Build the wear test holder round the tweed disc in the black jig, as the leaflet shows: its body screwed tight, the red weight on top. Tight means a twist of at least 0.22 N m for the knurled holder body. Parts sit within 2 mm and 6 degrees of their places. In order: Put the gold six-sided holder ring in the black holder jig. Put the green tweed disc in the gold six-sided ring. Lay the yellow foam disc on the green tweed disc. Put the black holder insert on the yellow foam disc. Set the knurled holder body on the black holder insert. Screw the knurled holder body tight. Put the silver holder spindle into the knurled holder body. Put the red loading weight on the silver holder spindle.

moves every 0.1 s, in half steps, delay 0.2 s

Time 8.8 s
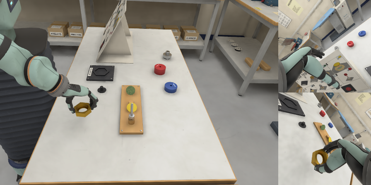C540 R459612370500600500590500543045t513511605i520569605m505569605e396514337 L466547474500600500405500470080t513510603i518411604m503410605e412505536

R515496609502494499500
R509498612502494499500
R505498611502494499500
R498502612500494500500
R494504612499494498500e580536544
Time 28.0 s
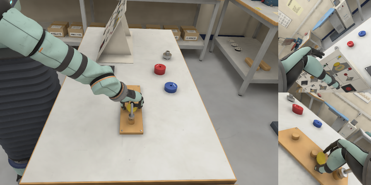C540 R499623378496597523599500516028t513511604i513568605m506537562e425532347 L466547474500600500405500470080t513510603i518411604m503410605e412504536

Rt500501500i500498500
Rt500501500m500500499
Rt500502500i500498500
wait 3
R496482502t500502500m500500499
R495470504
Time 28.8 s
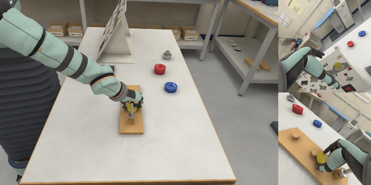C540 R499623378497597523599500516022t513515605i512563606m506537561e425532347 L466547474500600500404500470080t513510603i518411604m503410605e412504536

R487466516497498499500
R481466528495494498500
R478466534493494499500e502462510 Le502502499
R466472547491492500500e482490488
R456474565486490497500e473508477
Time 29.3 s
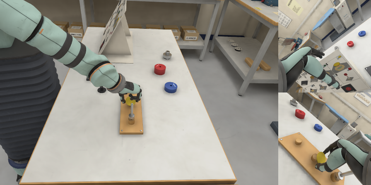C540 R497616381497598520598499519022t513515605i512563606m506537560e426524349 L466546474500600500404500470080t513510603i518411604m503410605e412504536

R450472576483488492500e486504488
R444482587483486492500
R443484594482486493500
R443490594482486495500
R443496594482486495500
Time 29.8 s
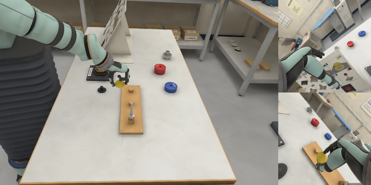C540 R483610403501600504595497531022t513515605i512563606m506537560e423524347 L465546474500600500404500470080t513510603i518411604m503410605e412504536

R440502593482484493500
R441506591482484493500e561526554
R440512589482486495500
R446516582482486495500
R456520569485488496500
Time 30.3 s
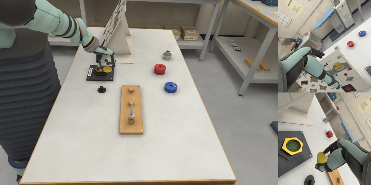C540 R467612428508599488590498544022t513515605i512563606m506537560e437530359 L466546474500600500405500470080t513510603i518411604m503410605e412504536

R466522552489492496500
R477520532
R487514516
R494506507
hold
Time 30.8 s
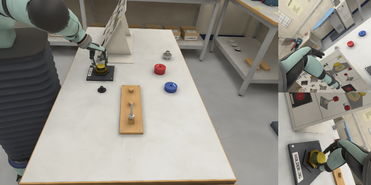C540 R460617439512597480587500550022t513515605i512563606m506537560e445539371 L466547474500600500405500470080t513510603i518411604m503410605e412504536

hold
hold
R498500501
R498506501
R496508502e503504507
R496504502e503500507
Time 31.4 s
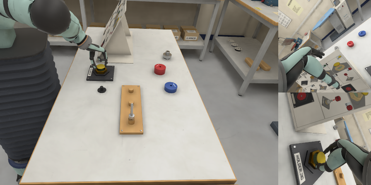C540 R460619440512597480587499550022t513515605i512563606m506537560e446541372 L466547474500600500405500470080t513510603i518411604m503410605e412504536

hold
R499498503
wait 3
Rt500501500i500499500
Rt501500500i500499500
Rt500499500i500501500
Rt500498500i500502500
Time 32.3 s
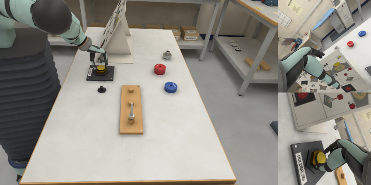C540 R460620440512597480587499550022t513515605i512563606m506537560e446541372 L466547474500600500404500470080t513510603i518411604m503410605e412504536

Rt500497500i500503500
Rt500497500i500503500
Rt500497500i500503500m500500501
Rm500500502
hold
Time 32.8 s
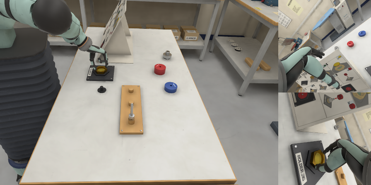C540 R460620440512597480587499550027t513512605i512566606m506537560e446541372 L466547474500600500404500470080t513510603i518411604m503410605e412504536

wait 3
R496486502
R496476502
R496480502
hold
hold
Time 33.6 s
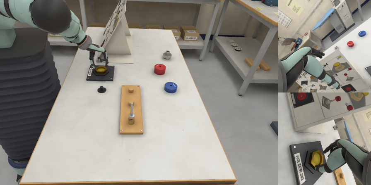C540 R460617440512597480587499550029t513511605i512568606m506537562e446539372 L466547474500600500404500470080t513510603i518411604m503410605e412504536

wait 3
Rt500498500i501503500m499500504
Rt500491501i503510501m499502518
Rt500484500i504514500m498519536
Rt500481498i505517498m500546538
Ri505512498m500546526
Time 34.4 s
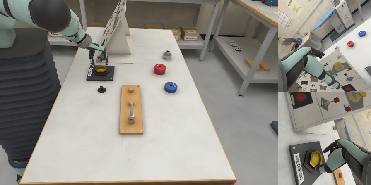C540 R460617440512597480587499550036t513506605i514574606m505536573e446539372 L466547474500600500404500470080t513510603i518411604m503410605e412504536

Rm502537509
Rm501518500
Ri501501500m501508499
hold
hold
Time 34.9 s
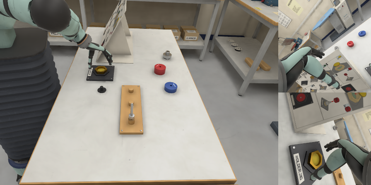C540 R460617440512597480587499550081t513490603i520589604m505588606e446539372 L466547474500600500405500470080t513510603i518411604m503410605e412504536

hold
R502486488503500501500t500507501i500498501m500497500
R505476472505500502500t500513501i500492501m500492500
R509476450509500505500t500516501i500488501m500488500
R513482429512500508500t500514500i500488500m500488500
R516490410516500511500t500514500i500489500m500488500
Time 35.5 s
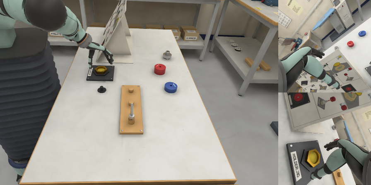C540 R461614436511598483587499550073t513498604i520584606m505585605e441534364 L466547474500600500404500470080t513510603i518411604m503410605e412504536

R515498404516500511500t500514500i500489500m500488500
R511508415515500509500t500513500i500488500m500488500
R508516433512500508500t500505500i500489500m500488500
R503518457509500505500t500503500i500490500m500490500
R499516478t500502500i500495500m500495500
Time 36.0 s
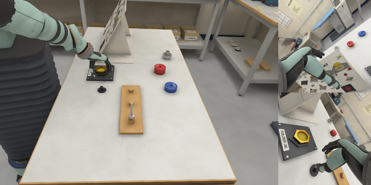C540 R465614413502600497587500550035t513518604i520566605m505566605e422526346 L466546474500600500404500470080t513510603i518411604m503410605e412504536

R499510492i500496500m500497500
Rt500501500i500499500m500499500
Ri500499500m500499500
Rt500501500i500499500m500499500
Ri500498500m500498500
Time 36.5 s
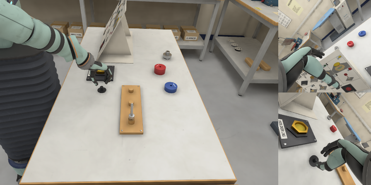C540 R466618408500600500587500550025t513520604i520558605m505558605e421527345 L466547474500600500405500470080t513510603i518411604m503410605e412504536

R497506503t500502500m500499500
R497516503t500507499i500496499m500497499
R499520503t500501500i500499500m500499500e515508509
R498520501t500504499i500497499m500497499e516510511
R498516501t500498500i500501500m500500501e508514503
R496510502
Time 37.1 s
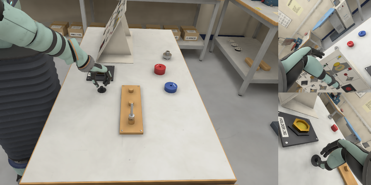C540 R466621408500600500587500550018t513524604i520555605m505556605e423529346 L466547474500600500404500470080t513510603i518411604m503410605e412504536

R498502501t500498501
R498500501500500500500m500501500
hold
Rt500503500i500499500m500496499
Rt500506500i500496500m500495500
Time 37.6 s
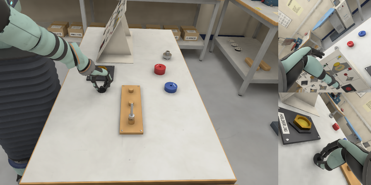C540 R466625408500600500587500550021t513523605i520556605m505556605e424531346 L466547474500600500404500470080t513510603i518411604m503410605e412504536

Rm500495500
Rt500505500i500496500m500495500
Rt500505500i500496500m500495500
Ri500496500
Rt500501499i500499500m500499499
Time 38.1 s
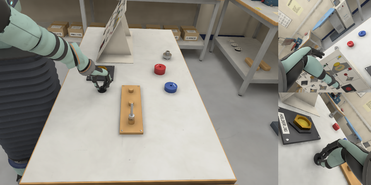C540 R466625408500600500587500550011t513528605i520552605m505551605e424531346 L466547474500600500405500470080t513510603i518411604m503410605e412504536

Rt500505498m500498498
Rt500508497i499499499m500497498
Ri499498499
Ri499497499
hold
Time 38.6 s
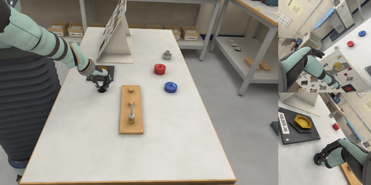C540 R466625408500600500587500550008t513530604i520551605m506549605e424531346 L466547474500600500405500470080t513510603i518411604m503410605e412504536

hold
R496482502i500497499
R497468503
R497456519
R493450540
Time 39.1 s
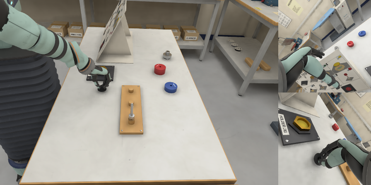C540 R466622409500600500587500550007t513530604i520551605m506549605e423529346 L466547474500600500405500470080t513510603i518411604m503410605e412504536

R490456563
R487468582
R484482590e557512545
R483492586
R483502573
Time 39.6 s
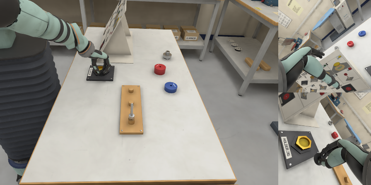C540 R463613426500600500587500550007t513530604i520550605m506549605e431529353 L466547474500600500405500470080t513510603i518411604m503410605e412504536

R483510555
R487512536
R492510521
R495506509t501506498
R497500503
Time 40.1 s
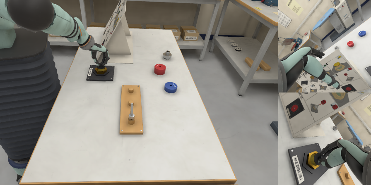C540 R460615439500600499587500550007t513530604i520550605m506549605e440535363 L466547474500600500405500470080t513510603i518411604m503410605e412504536

hold
hold
hold
R496502500
R496506500
R496508500
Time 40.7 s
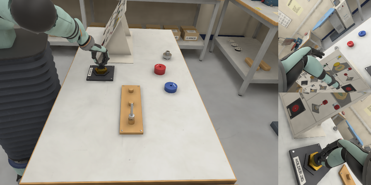C540 R460616440500600500587500550007t513530604i520551605m506549605e440536363 L466547474500600500405500470080t513510603i518411604m503410605e412504536

R496506502
R496504502
R498504501
R498506501
R496506502
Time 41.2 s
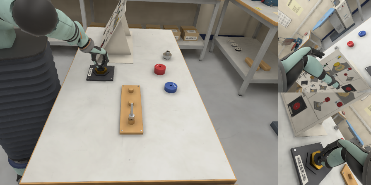C540 R460619439500600500587500550007t513530604i520551605m506549605e441537363 L466547474500600500404500470080t513510603i518411604m503410605e412504536

R498504501
hold
hold
hold
Rt501504499
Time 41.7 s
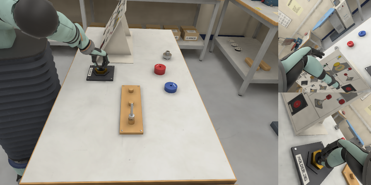C540 R460620439500600500587500550007t513530604i520551605m506549605e441539363 L466547474500600500405500470080t513510603i518411604m503410605e412504536

Rt500501500i500499500m500499500
Rt500499500i500501500m500501500
Rt500499500i500502500m500502500
Rt500498500i500503500m500503500
Rt500498500
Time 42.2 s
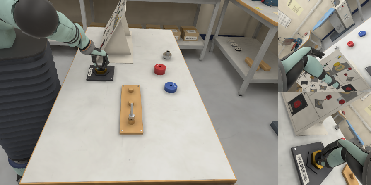C540 R460620439500600500587500550010t513528604i520552605m506550605e441539363 L466547474500600500405500470080t513510603i518411604m503410605e412504536

Rm500502500
Rt500498500m500502500
Rt500498500
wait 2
R496496502
R496490502
R496482502
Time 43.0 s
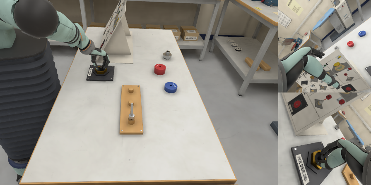C540 R460620439500600500587500550016t513525604i520554605m506554605e441539363 L466547474500600500405500470080t513510603i518411604m503410605e412504536

R498474501
R502466499
R520460487500502500500
R543458473e483454481
R565460459500504500500
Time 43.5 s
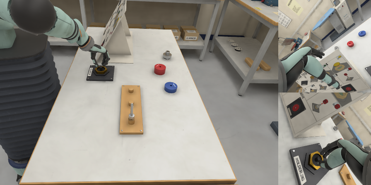C540 R460615439500600500587500550016t513525604i520554605m506554605e440535362 L466547474500600500404500470080t513510603i518411604m503410605e412504536

R578466449500506500500
R584474446500506500500
R585478446500506500500
R587482445499506498500
R587482445499506498500
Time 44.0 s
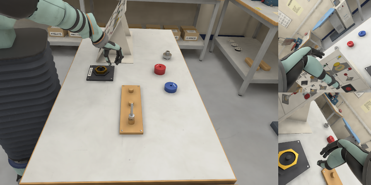C540 R479606428499600500589501546016t513525604i520554605m506554605e434525357 L466547474500600500404500470080t513510603i518411604m503410605e412504536

R586484443499506498500
R586486443499506498500e515492520
R585488446499506498500
R584488446499504498500
R573492453499504498500
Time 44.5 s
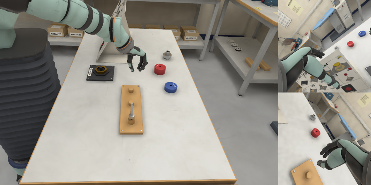C540 R506603410499600500591500541016t513525604i520554605m506554605e436522360 L466547474500600500405500470080t513510603i518411604m503410605e412504536

R559494461499504498500
R542496471
R525498483
R510496493499502498500
hold
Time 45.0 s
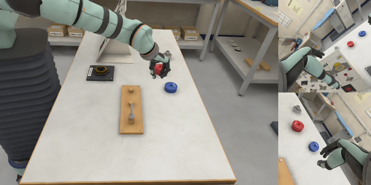C540 R523602399500600501592500538016t513525604i520554605m506554605e440528364 L466547474500600500405500470080t513510603i518411604m503410605e412504536

hold
hold
hold
hold
B500499503
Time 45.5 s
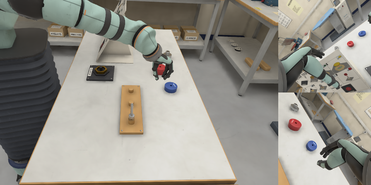C540 R524602398500600500593500538016t513525604i520554605m506554605e440528364 L466547474500600500405500470080t513510603i518411604m503410605e412504536

B499498512
B498495525
R496496502 B497492538
B496490550
B496488559
